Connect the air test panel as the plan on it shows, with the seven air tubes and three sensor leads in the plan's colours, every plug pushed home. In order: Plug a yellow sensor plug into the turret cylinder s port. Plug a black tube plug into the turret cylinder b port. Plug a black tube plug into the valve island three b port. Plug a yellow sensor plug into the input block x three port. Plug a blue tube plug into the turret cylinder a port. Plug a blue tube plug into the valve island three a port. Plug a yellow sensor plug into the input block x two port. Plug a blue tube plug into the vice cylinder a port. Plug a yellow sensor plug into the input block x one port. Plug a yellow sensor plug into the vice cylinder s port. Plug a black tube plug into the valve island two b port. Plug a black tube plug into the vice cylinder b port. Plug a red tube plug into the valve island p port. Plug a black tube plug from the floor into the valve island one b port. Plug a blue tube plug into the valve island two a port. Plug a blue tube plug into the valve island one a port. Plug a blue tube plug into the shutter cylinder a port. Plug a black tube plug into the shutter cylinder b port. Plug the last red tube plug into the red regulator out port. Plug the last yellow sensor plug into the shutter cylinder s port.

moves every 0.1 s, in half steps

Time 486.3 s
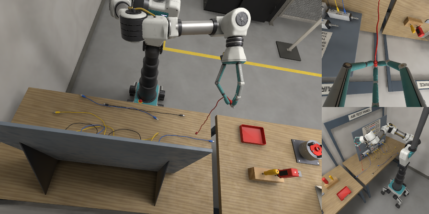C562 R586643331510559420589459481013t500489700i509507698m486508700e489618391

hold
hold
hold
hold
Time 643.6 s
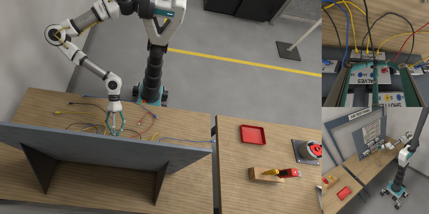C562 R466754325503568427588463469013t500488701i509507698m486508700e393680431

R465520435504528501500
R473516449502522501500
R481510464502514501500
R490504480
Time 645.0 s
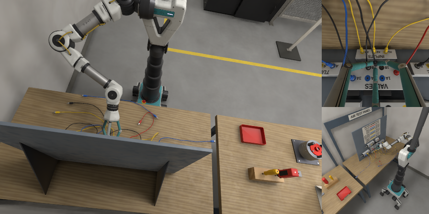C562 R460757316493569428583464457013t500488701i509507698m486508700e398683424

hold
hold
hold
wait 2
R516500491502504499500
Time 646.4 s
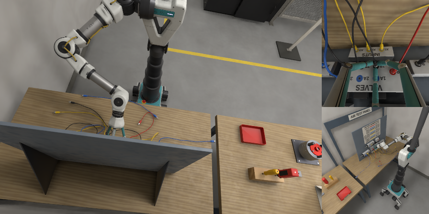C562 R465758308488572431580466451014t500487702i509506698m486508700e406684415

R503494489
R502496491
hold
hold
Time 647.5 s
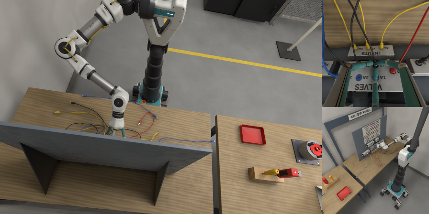C562 R465758307488570430580465451014t500487702i510505698m487508699e407685415

R501504504468500505500
R502506506462500506500
R502508506458498508500
R502508506456498506500e502546531
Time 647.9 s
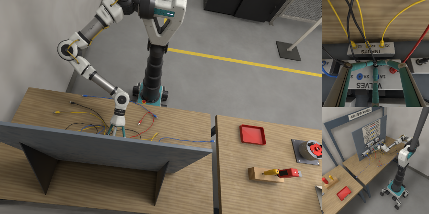C562 R465758307486555417581458459014t500487702i510505698m486508699e407692419

R504508505458498506500
R504508505462498506500
R504506505468498505500
R503504503476498505500
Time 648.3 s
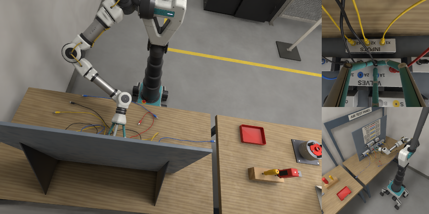C562 R465758307485535407583453469014t500487702i510506698m486508699e408699423

R503502503484498502500
hold
hold
R504498499498500501500
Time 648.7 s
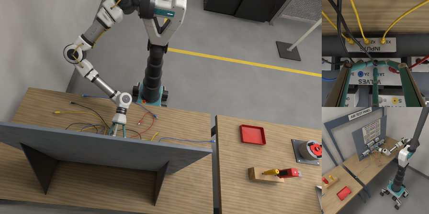C562 R465758307486528405584452473014t500487702i510506698m486508699e409701424

hold
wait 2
Rt500504499i497496499
R503498503t500499500i500500501
R502506514i501500500m499501500
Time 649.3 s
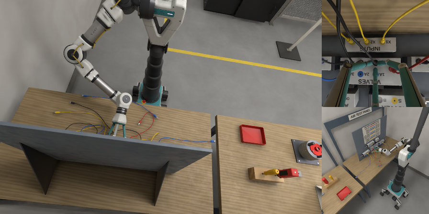C562 R465758307485528405584452473015t500486702i510506699m486508699e409701424

R501514527t500499500i501501500m498501500
R500516531t500498499i502501499m497501500
R501512527t500497500i503501500m497502500
Rm499501500
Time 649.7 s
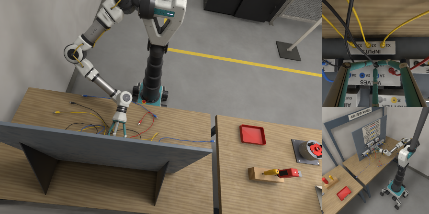C562 R465761311485528405584452473020t500484701i512508699m483510700e408703426

Rt500497499m501500500
Rt500500498i500500501m503498500
hold
Rt500502499
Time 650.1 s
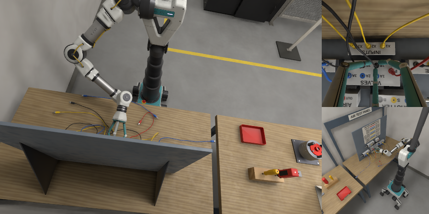C562 R465761312486528405584452473020t500483700i513508700m486508700e408703426

hold
Rt500514497i483490493m517490493
Rt500514497
Rt500514497i486492494m517490492
Rt500514497i483491492m517491492
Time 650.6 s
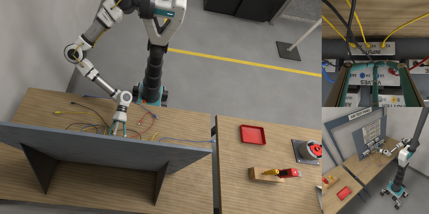C562 R465761312486528405584452473005t500492698i507504697m491505697e408703426

hold
Ri483490492
R502498501500500500500
Rm516491493
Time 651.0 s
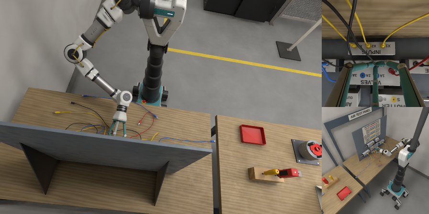C562 R465761312485528405584452473004t500494699i507505698m491505697e408703426

hold
hold
R502494499
R502490499
R503488495
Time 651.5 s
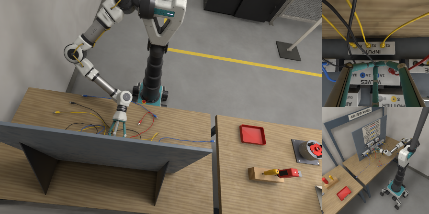C562 R465761312486528405583452473003t500494699i507505698m492505697e408703426

R502490491
R503492487
R501494481
R500494477e503492487
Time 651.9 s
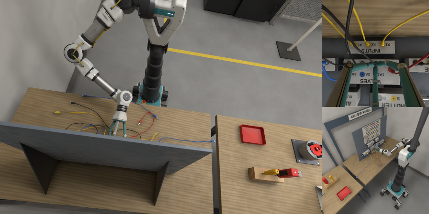C562 R465760312486528405584452473003t500493699i507504697m492505696e408703426

R497496474
R498496471
R497496476
R497496476
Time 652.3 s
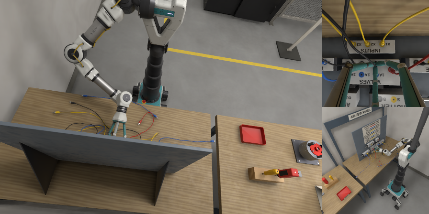C562 R465760310486528405584452473003t500493699i507503697m492504696e409702425

hold
hold
hold
hold
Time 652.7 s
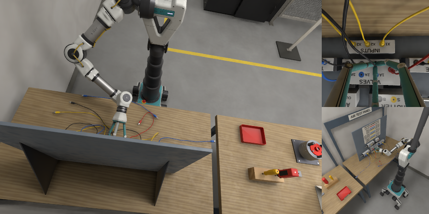C562 R465760310486528405584452473003t500492699i507503697m492504696e409702424

R498498484
R498498494
R499498502
R500498508
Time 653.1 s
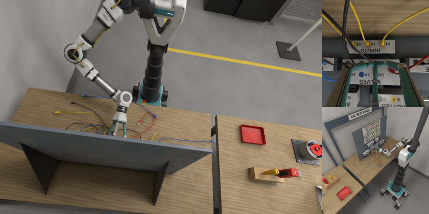C562 R465760310486528405584452473003t500493699i507503697m492504696e409702425

hold
hold
hold
hold
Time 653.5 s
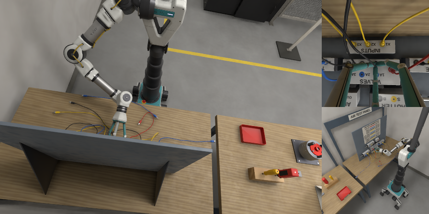C562 R465760311486528405584452473003t500494699i507504697m492505696e408702425

Ri483489492
hold
hold
hold
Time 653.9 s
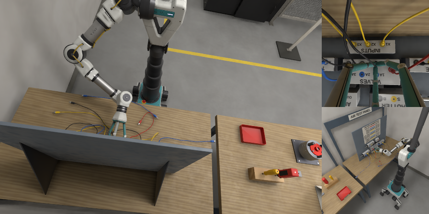C562 R465760311486528405584452473003t500494699i507504697m492505697e408702425

hold
Rt500489500i508504502m493503503
Rt500483500i513507503m489505504
Rt500482500i514507503m488506504
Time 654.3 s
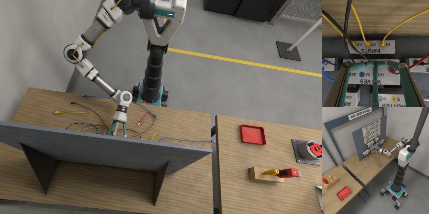C562 R465760311486528405584452473018t500484699i513507699m487507699e408702426

Rt500495500i506503501m494504501
R502488506t500503500i499499499m501500499
R504474513i497499499
R504456522506500498500
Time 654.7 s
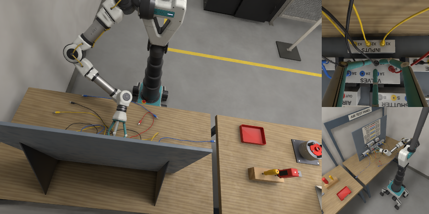C562 R465759311486528405584452473028t500480699i518510700m482510700e407702426

R504442530518498497500t500501500e463454510
R505434532528494496500e455436509
R507436533536492496500
R519446538539486497500
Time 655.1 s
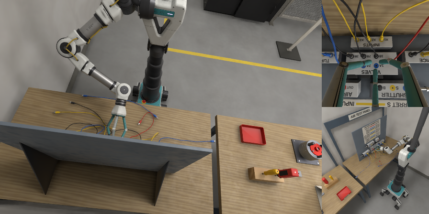C562 R466749317489541410583454469026t500481699i517510699m483510699e401693427

R537452544537478498500
R555462547529470498500
R570470549521462500500
R580480548513458501500
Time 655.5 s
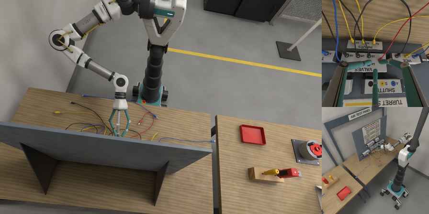C562 R474744325503557418588459474026t500481699i517510699m483510699e396684428

R586484546508456500500e485472506
R588486546504454501500
R587486544504454501500
R587486544504454501500
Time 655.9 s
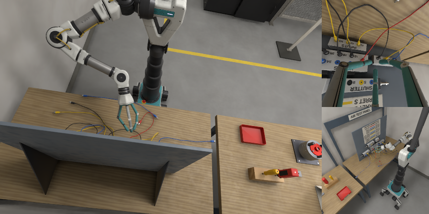C562 R488742332521560423591460494026t500481699i517510699m483510699e395680428

R587486544504454501500
R589488543502454501500
R591490543502454501500
R591492537502454501500e514470467
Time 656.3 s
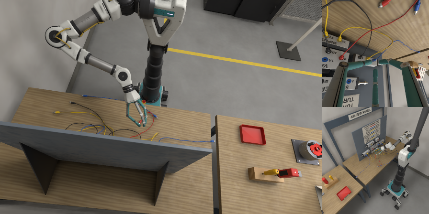C562 R506740341542562434590461521026t500481699i517510699m483510699e396678426

R594496532505454503500
R595502521503454503500
R599510514503454503500
R601520503503454503500
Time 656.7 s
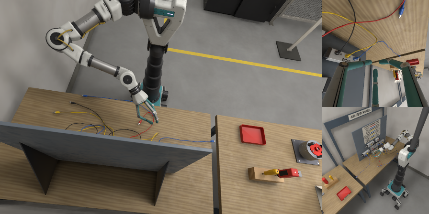C562 R524741346557564449581462544026t500481699i517510699m483510699e401673416

R605526495503454503500
R608532484503454503500
R610538477502454501500
R611542473501456502500
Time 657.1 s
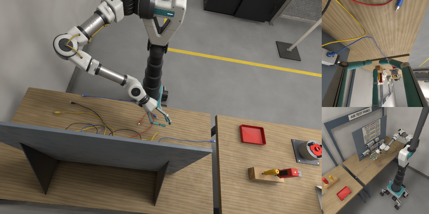C562 R543747345568566467567462564026t500481699i517510699m483510699e415666401

R612546470501456504500
R614546470501456504500
R613546466499456504500
R605542468499458504500
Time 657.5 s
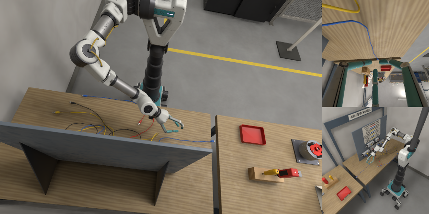C562 R560755342573567485551462577026t500481699i517510699m483510699e443655385

R592534472499462504500
R575524479499470502500e640494479
R554516487499480502500e583522491
R532512495501488502500e537532498
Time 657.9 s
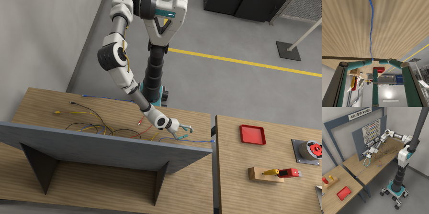C562 R575761337573568500534463587026t500481699i517510699m483510699e469651379

Re515520500
R505502503500498500500
R503498503
hold
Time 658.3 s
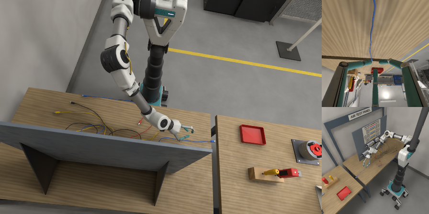C562 R578762337573568503530463588026t500481699i517510699m483510699e471653379

hold
B500501500
B500508500
B501521500
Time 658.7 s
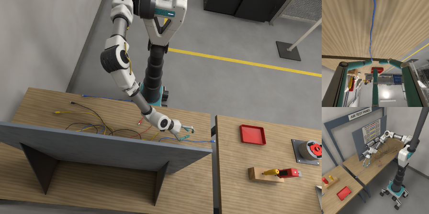C562 R578762337573568503530463588026t500481699i517510699m483510699e472653379

R507500502 B501536499
B501549499
B501557499
B502559499
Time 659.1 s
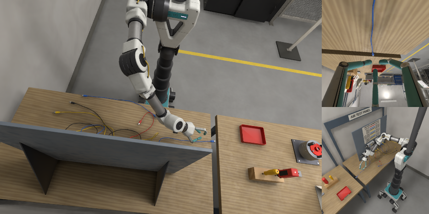C562 R598762335573568503531463588026t500481699i517510699m483510699e493653377

B502556500
B501549500
B501539500
B501526500
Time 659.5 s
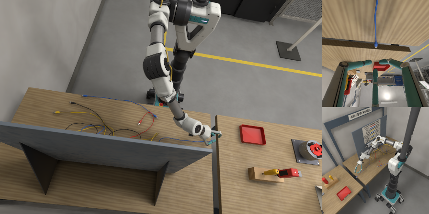C562 R622763331573569503531464588026t500481699i517510699m483510699e512653374

B501511500
hold
hold
hold
